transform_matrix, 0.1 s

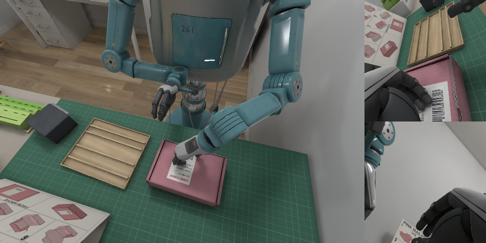R 403 -90 164, 92 -14 -37, 35 -14 93, 13, tips 15 33 124, 21 60 125, 4 61 126. L 500 28 90, -5 13 -99, -41 90 14, 34, tips 16 -21 124, 21 -70 125, 4 -70 125. Base. Camera 688 27 630, -51 -7 -86, -16 99 1
right matrix: 0.179 0.351 0.919 0.403 0.980 -0.143 -0.136 -0.090 0.083 0.925 -0.370 0.164; gripper: 0.013; thumb: 0.015 0.033 0.124; index: 0.021 0.060 0.125; middle: 0.004 0.061 0.126
left matrix: -0.913 -0.406 -0.053 0.500 -0.409 0.904 0.126 0.028 -0.003 0.136 -0.991 0.090; gripper: 0.034; thumb: 0.016 -0.021 0.124; index: 0.021 -0.070 0.125; middle: 0.004 -0.070 0.125
base: 0.000 0.000 0.000

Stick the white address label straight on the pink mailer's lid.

right matrix: 0.179 0.353 0.918 0.404 0.980 -0.143 -0.137 -0.090 0.083 0.925 -0.371 0.163
left matrix: -0.912 -0.405 -0.063 0.498 -0.410 0.901 0.141 0.031 0.000 0.155 -0.988 0.088; gripper: 0.037; index: 0.021 -0.073 0.125; middle: 0.004 -0.073 0.125
